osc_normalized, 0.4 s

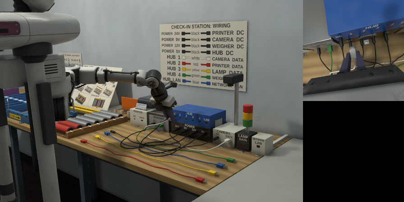R 830 -14 105, 49 1 -87, 1 -100 -1, 17. Base. Camera -360 -1030 523, 71 67 -21, 68 -73 -4

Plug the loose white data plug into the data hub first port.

[0.144, -0.022, -0.023, 0.002, -0.012, -0.022, 1.00, 0.000, 0.000, 0.000]
